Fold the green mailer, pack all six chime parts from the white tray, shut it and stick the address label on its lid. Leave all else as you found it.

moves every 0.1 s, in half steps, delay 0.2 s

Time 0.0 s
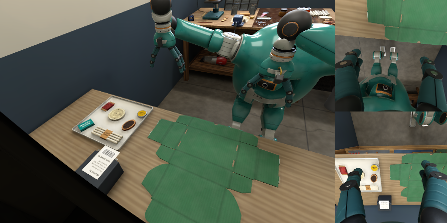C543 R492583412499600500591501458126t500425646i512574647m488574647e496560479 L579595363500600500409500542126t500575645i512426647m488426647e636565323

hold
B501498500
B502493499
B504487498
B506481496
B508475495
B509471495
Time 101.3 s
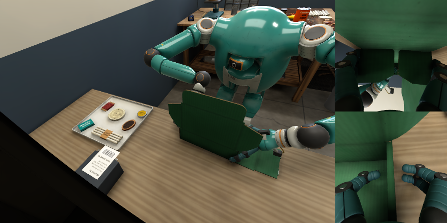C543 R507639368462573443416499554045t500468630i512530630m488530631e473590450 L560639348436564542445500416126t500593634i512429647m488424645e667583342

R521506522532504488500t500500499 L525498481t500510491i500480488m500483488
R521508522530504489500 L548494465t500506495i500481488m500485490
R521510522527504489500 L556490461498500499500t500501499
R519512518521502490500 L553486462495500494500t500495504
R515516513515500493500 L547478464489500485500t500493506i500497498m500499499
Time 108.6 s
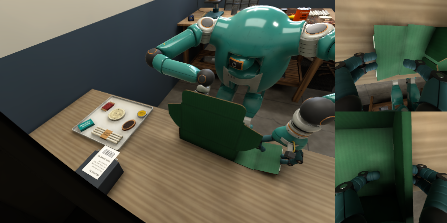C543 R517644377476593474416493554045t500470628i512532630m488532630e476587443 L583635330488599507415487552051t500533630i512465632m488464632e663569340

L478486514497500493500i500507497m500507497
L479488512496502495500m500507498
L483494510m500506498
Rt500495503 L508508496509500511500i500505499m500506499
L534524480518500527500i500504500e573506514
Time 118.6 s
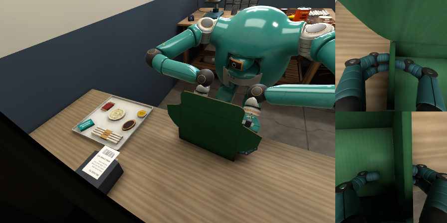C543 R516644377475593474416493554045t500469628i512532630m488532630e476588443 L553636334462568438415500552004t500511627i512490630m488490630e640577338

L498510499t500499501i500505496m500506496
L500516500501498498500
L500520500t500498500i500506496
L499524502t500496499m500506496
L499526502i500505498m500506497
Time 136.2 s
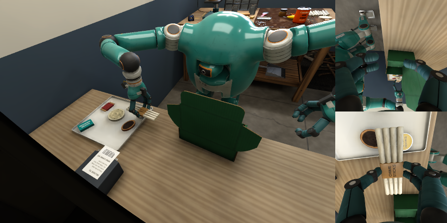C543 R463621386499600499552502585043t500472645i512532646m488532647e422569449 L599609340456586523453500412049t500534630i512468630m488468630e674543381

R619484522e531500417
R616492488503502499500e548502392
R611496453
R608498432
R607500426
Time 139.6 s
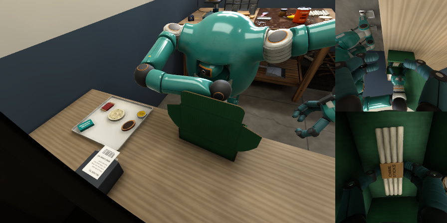C543 R537641358500600499554501584049t500468645i512534646m488534646e471583393 L599609340456586523453500412049t500534630i512468630m488468630e674543381

Ri500509501m500508501
Rm500508501
R502500501i500508501m500508501
R502472504t500502500i500500501m500500501
R503442507t500508499i500492499m500492499
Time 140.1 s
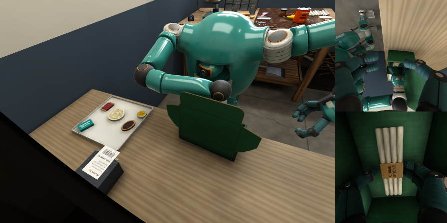C543 R537641358500600500554500584060t500460645i512538646m488537646e471583393 L599609340456586523453500412049t500534630i512468630m488468630e674543381

R503424507t500512498i500487498m500487498
R498424510t500511498i500489498m500489498
R480440522t500496501i500502501m500503501
R464460531m500506501
R472480522i500506501
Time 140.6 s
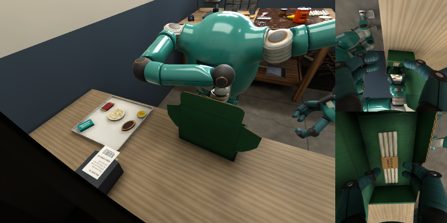C543 R537626360500600499554501584044t500470644i512531645m488531645e470575393 L599609340456586523453500412049t500534630i512468630m488468630e674543381

hold
hold
hold
hold
hold
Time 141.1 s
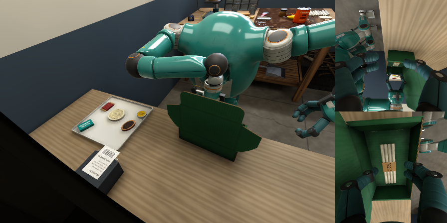C543 R532621364500600499554501584057t500462645i512536647m488536646e465572395 L599609340456586523453500412049t500534630i512468630m488468630e674543381

hold
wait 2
R459500528t500492500i500508500m500508500
R420498556t500483500i500517500m500517500
R403498566t500478500i500522500m500522500
R403498566
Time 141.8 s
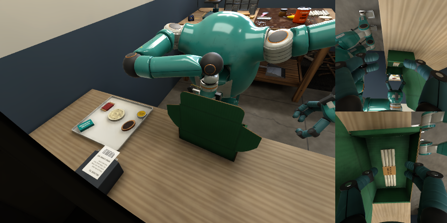C543 R526621368499600499554501584063t500459646i512540647m488540647e461572397 L599609340455586524453500412049t500534630i512468630m488468630e674543381

R404498568e412490585
R404498568
R406496566
R405498563
R402504544502490501500
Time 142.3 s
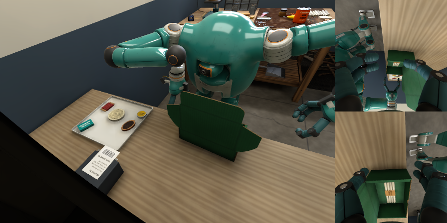C543 R499620387500600499554501584102t500440646i512559647m488559647e436571419 L599609340455586523453499412049t500534630i512468630m488468630e674543381

R398510524502478501500
R395514515500472500500
R393514514500472500500
R395512515500472500500
R396512513500472500500e494474579
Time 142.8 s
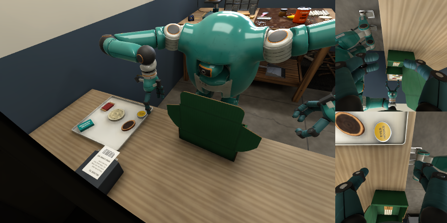C543 R471622396500600499540501592102t500439646i512559647m488559647e422568450 L599609340455586523453499412049t500534630i512468630m488468630e674543381

R395514515500474500500e500472570
R395514515499474502500e503478558
R395514515499472502500e505480549
R400512514499474502500
R438506508499484502500
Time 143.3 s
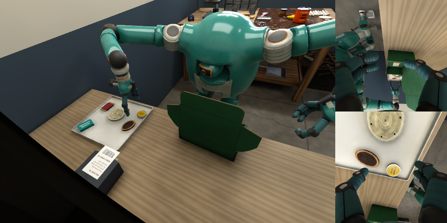C543 R442626401500600500515500599102t500439646i512559647m488559647e421562471 L599609340456586523453500412049t500534630i512468630m488468630e674543381

hold
R500500500
hold
R497504501t500499500i500502500m500502500
R473520501501500498500
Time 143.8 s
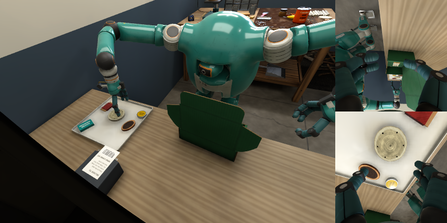C543 R431627403499600499505501600102t500439646i512559647m488559647e422560477 L599609340456586523453500412049t500534630i512468630m488468630e674543381

R448536501
R448542501
R460544501
R478544500
R493540500
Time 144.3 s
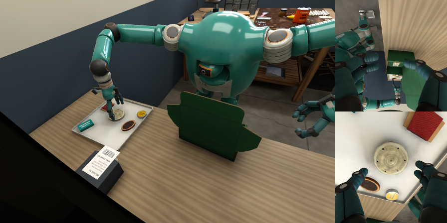C543 R420636403500600500505500600105t500438646i512561647m488561647e421563476 L599609340456586523453500412049t500534630i512468630m488468630e674543381

R500524500
R500508500
R500506500500498500500
Ri500499500
hold
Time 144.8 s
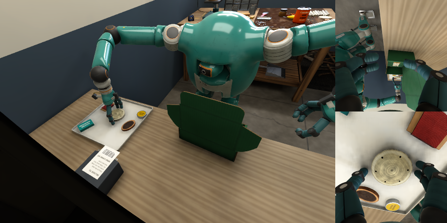C543 R419641403500600500505500600106t500438646i512562646m488561646e421565475 L599609340456586523453499412049t500534630i512468630m488468630e674543381

Rt500505500i500495500m500495500
Ri500494500
Rm500494500
Ri500493500m500494500
Ri500493501m500493501
Ri500493501m500493501
Rt500499500i500492501m500493501
hold
Rm500494500
Ri500494500m500494500
Rm500494500
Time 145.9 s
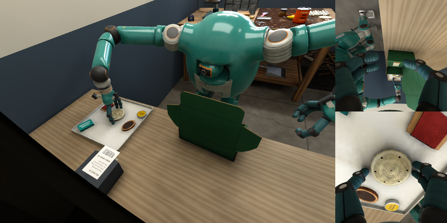C543 R419641403500600501504499600095t500440645i512553646m488553646e421565475 L599609340456586523453499412049t500534630i512468630m488468630e674543381

Ri500494500m500494500
Ri500493501m500494501
Ri500493501m500493501
hold
hold
Ri500494500m500494500
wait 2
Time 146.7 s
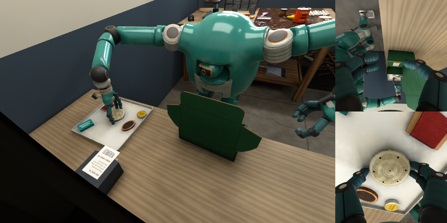C543 R419641403500600501504499600091t500440645i512549646m488549646e421565475 L599609340456586523453499412049t500534630i512468630m488468630e674543381

Ri500494500m500494500
Ri500494501
Ri500494501m500494501
Ri500494501m500494501
Rm500499501
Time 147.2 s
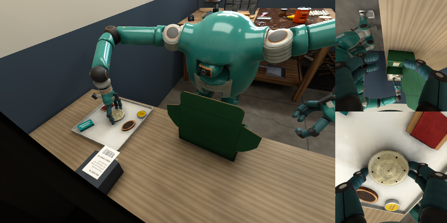C543 R419641403500600501504499600088t500440645i512546646m488545646e421565475 L599609340456586523453499412049t500534630i512468630m488468630e674543381

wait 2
Ri500495500
hold
Rt500511500i500497500m500497500
Rt500515501i500494500m500494500
Rt500519501i500491500m500490500
Ri500489500m500488500
Rt500515500i500489500
Rt500514500i500490500
hold
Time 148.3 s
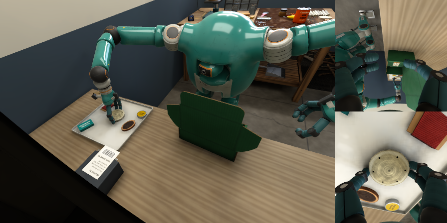C543 R419641403500600501504499600083t500445645i512545646m488545646e421565475 L599609340456586523453499412049t500534630i512468630m488468630e674543381

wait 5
R500502500
R502474501
R506444499i500487499
R527436497497498501500
R553448493500494500500
R586464489500490500500
R611474484501486498500
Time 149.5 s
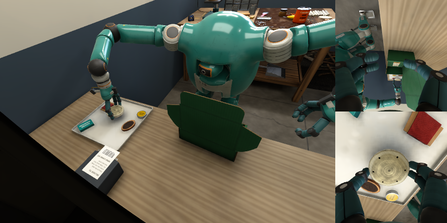C543 R423630403500600500503500600083t500444645i512545646m488545647e421561476 L599609340456586523453500412049t500534630i512468630m488468630e674543381

R623478483501484498500e497512452
R626478483500484500500e499514438
R625478485500486500500e501518425
R623478483501486498500e507520410
R625478482501484498500
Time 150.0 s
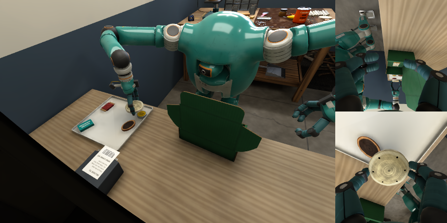C543 R455623398499600500490500599083t500444645i512545646m488545647e421565462 L599609340456587523453500412048t500534630i512468630m488468630e674543381

R623480481503484499500
R620484471500488500500
R616490459500492500500
R612496444
R609498434e580504385
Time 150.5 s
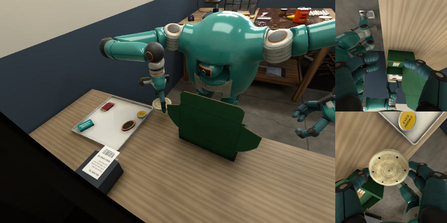C543 R486618392499600500478500597083t500444645i512545646m488545647e427569436 L599609340456587523453500412049t500534630i512468630m488468630e674543381

R608500429e589498396
R608500429
R608500432
R608500432
R608500429
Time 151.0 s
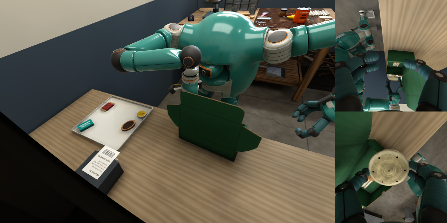C543 R516617374499600501476499597083t500444645i512545646m488545647e450571405 L599609340456587523453500412049t500534630i512468630m488468630e674543381

R600500433
R562500460
R519500486
hold
hold
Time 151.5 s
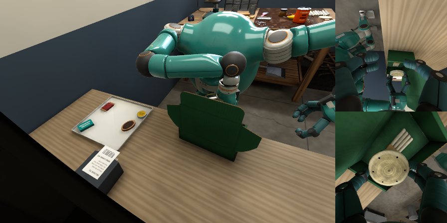C543 R543617358499600501476499597083t500444645i512545646m488545647e477569390 L599609340456587523453500412049t500534630i512468630m488468630e674543381

hold
hold
R495536497
R493570493
R493576493
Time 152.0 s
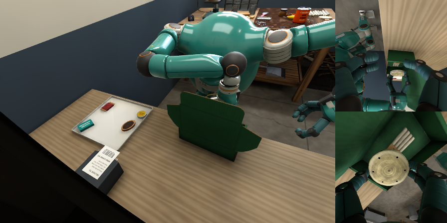C543 R543617358500600500476500597083t500444645i512545646m488545647e476569390 L599609340456586523453500412049t500534630i512468630m488468630e674543381

R495566494
R497554498
R500542500
R500524500
R500506500
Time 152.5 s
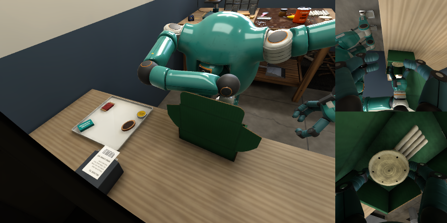C543 R541635356500600501476499597083t500444645i512545646m488545647e475579391 L599609340456586523453500412049t500534630i512468630m488468630e674543381

R500504500498502499500i500489500m500489499
hold
hold
R500504500500500500500t500511500i500492500m500492499
Rt500504500i500497500m500497500
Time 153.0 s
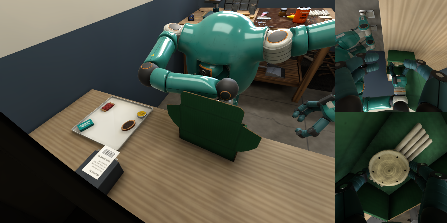C543 R541638356500600500477500597083t500444645i512545646m488545647e475581391 L599609340456587523453500412049t500534630i512468630m488468630e674543381

Rt500499500i500501500m500501500
Rt500498500i500502500m500502500
Rt500497500i500504500m500504500
Rt500496500i500505500m500505500
Rt500493500i500515500m500511500
Rt500498500i500516500
Rt500502500i500517500
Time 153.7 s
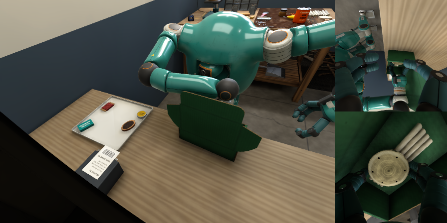C543 R541638356500600501477499597090t500440645i512546646m488548646e476581391 L599609340456586523453500412049t500534630i512468630m488468630e674543381

Ri500504501
Ri500498501
Rt500501501i500495501
hold
R500498500i500498500
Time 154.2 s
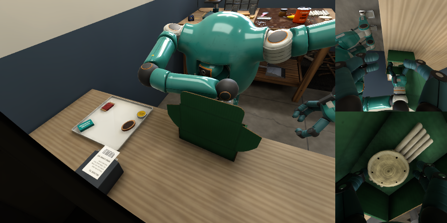C543 R541638356500600500477500597102t500440645i512562646m488557646e475581391 L599609340456586523453500412049t500534630i512468630m488468630e674543381

R500492500t500501500
R502466504
R503438509
R498426513
R489432519
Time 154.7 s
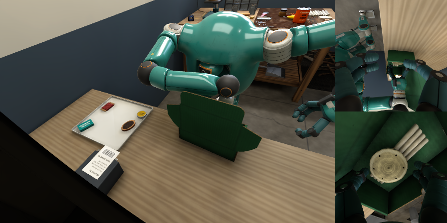C543 R541631357500600500477500597099t500441646i512558647m488557646e475577391 L599609340456586523453500412049t500534630i512468630m488468630e674543381

R463454533
R439476543
R455492530
R485500511
hold
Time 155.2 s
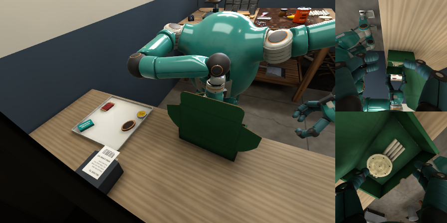C543 R532620365500600500477500597099t500441646i512558647m488557646e464572395 L599609340456586523453500412049t500534630i512468630m488468630e674543381

R501500498
hold
hold
R457500526t500508500i500492500m500495500
R415498556t500511500i500489500
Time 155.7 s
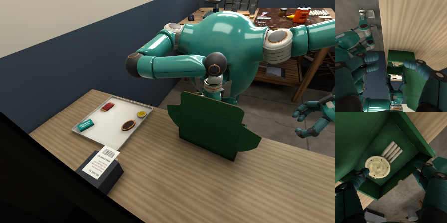C543 R532620365500600500477500597099t500441646i512558647m488557646e464572395 L599609340456586523453500412049t500534630i512468630m488468630e674543381

R397498567m500494500
R397498567t500501500i500495500m500494500
R401498565m500494500
R401498565t500498500
R401498565t500502500e425484608
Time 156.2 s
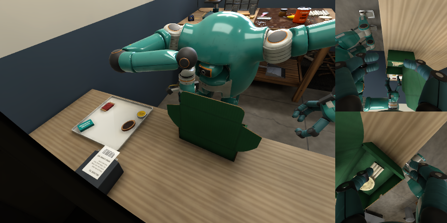C543 R506619382500600500477501597082t500449646i512548647m488549646e440572415 L599609340455586523453499412049t500534630i512468630m488468630e674543381

R399498559502502501500t500501500i500498500m500498500
R391502527502518501500t500505500i500495500m500495500
R382506494500534500500t500502500i500499500m500498500
R378508479500540500500i500501500m500501500
R377508478502540501500
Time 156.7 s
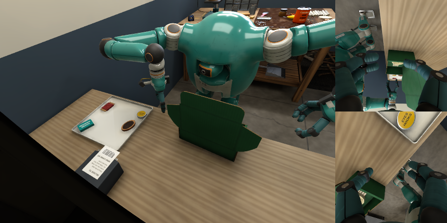C543 R479620393500600500486500599076t500451646i512545647m488545646e425569440 L599609340456586523453499412049t500534630i512468630m488468630e674543381

R377508478500542500500
R377508478499542502500
R377508478499542502500
R378510476499540502500e499492512
R378508476499540502500
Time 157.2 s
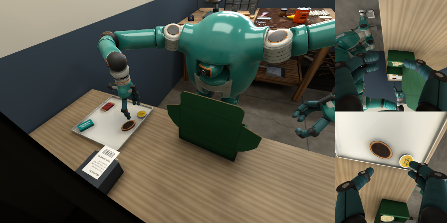C543 R445622387500600500526500597078t500452646i512547647m488547646e421567457 L599609340456586523453499412049t500534630i512468630m488468630e674543381

R377508478499542502500
R377510478501542503500
R377508478501540503500
R382508477499538502500
R389508477499536502500
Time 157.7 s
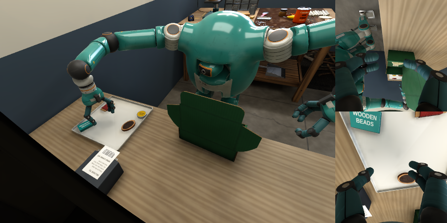C543 R410624382500600501561499579078t500452646i512547647m488547646e421568456 L599609340456587523453500412049t500534630i512468630m488468630e674542381

R428506484499524502500
R474502492501510503500
hold
hold
hold
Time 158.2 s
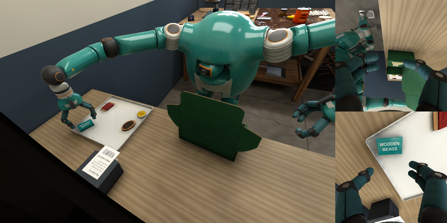C543 R391626379501600501577499563078t500452646i512547647m488547646e423570445 L599609340456587523453500412049t500534630i512468630m488468630e674542381

hold
R484520520499498502500
R467540540497496501500
R464546541
R473544528
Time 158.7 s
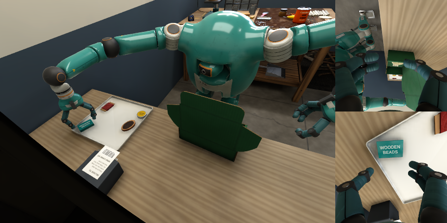C543 R387630383500600500576500565078t500452646i512547647m488547646e422572449 L599609340456586523453500412049t500534630i512468630m488468630e674542381

R487544515
R497540505
R500526500
hold
hold
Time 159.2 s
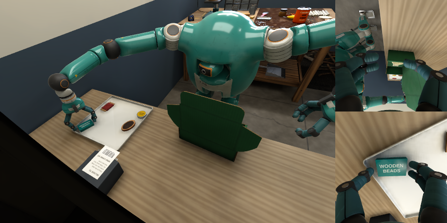C543 R384638387499600498576502565077t500452645i512547647m488547646e422575451 L599609340455586523453499412049t500534630i512468630m488468630e674542381

hold
Rt500503500i500496500m500495500
Rt500504500i500495500
Rm500495500
Rt500506501i500495500m500495500
Rt500506501i500495500m500495500
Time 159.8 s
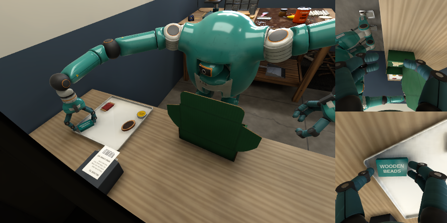C543 R383638387498600497576504565072t500454645i512544647m488543646e422575453 L599609340456586523453499412049t500534630i512468630m488468630e674542381

Ri500495500m500495500
Ri500495500m500495500
Ri500495500m500495500
Ri500495500m500495500
Rt500501501i500495500m500495500
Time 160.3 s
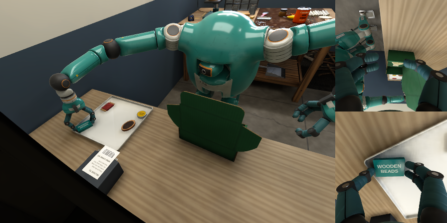C543 R383638386498600497576504565066t500455645i512538647m488538646e422575453 L599609340456586523453499412049t500534630i512468630m488468630e674542381

Rt500503501i500499500m500499500
Rt500508500i500497499m500497499
Rt500508500i500497499
Rm500497500
Rt500508500i500497500m500497500
Rt500508500i500497500m500497500
hold
